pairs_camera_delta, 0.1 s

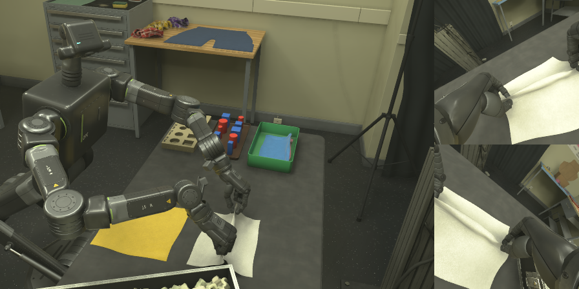R 13 308 1194, -5 85 52, 97 18 -19, 0, tips 14 40 125, 16 54 126, 6 45 63, -10 43 56, -22 42 51. L 58 216 1351, -11 95 30, -97 -17 19, 0, tips 16 -41 122, 17 -56 123, 7 -45 63, -10 -43 56, -22 -42 51. Base. Camera 932, 4 -86 -51

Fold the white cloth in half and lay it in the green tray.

R: position x=+0 y=-13 z=-7 rotation rx=+0.5 ry=+0.3 rz=-0.4 grip=+1 thumb thumb_x=+2 thumb_y=+19 thumb_z=-7 index index_x=+3 index_y=-18 index_z=-7 middle middle_x=+0 middle_y=+0 middle_z=+1 ring ring_x=+0 ring_y=+0 ring_z=+0 little little_x=+1 little_y=-1 little_z=+0 | L: position x=+1 y=-13 z=-7 rotation rx=+0.0 ry=+0.0 rz=+0.0 thumb thumb_x=+0 thumb_y=-7 thumb_z=-2 index index_x=+1 index_y=+6 index_z=-2 middle middle_x=+0 middle_y=+0 middle_z=+0 ring ring_x=-1 ring_y=+0 ring_z=+1 little little_x=+0 little_y=+0 little_z=+0 | base forward=+0 left=+0 turn_left=+0.0
